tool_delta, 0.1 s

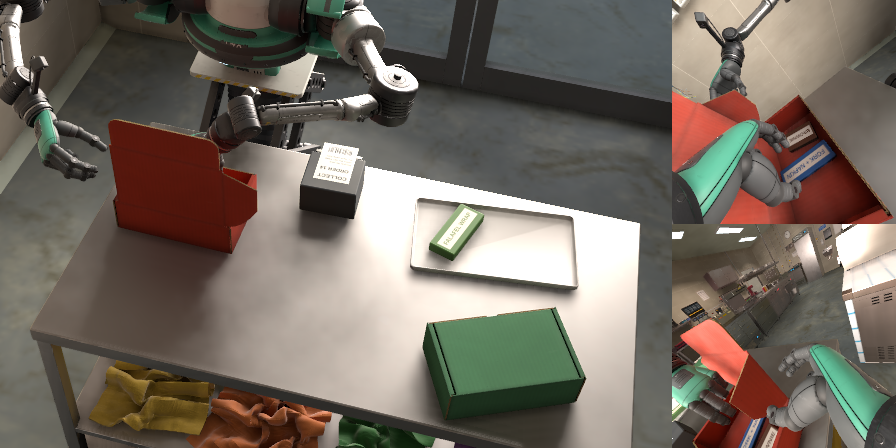R -404 1306 1370, 90 42 -12, -14 0 -99, 53, tips 15 13 124, 24 81 126, 6 81 125, -9 40 66, -21 40 60. L -205 1358 1382, 0 100 -1, 97 -1 -26, 50, tips 16 -14 124, 24 -79 125, 6 -80 125, -10 -41 61, -22 -40 54. Base. Camera 1474, 4 73 68, 100 -5 0

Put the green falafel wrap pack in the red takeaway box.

R500500501500500500499t500500500i500500500m500501499l500500500 L507555492500500500502t499501500i500499500m500499500r500501505l501501504 B500500500
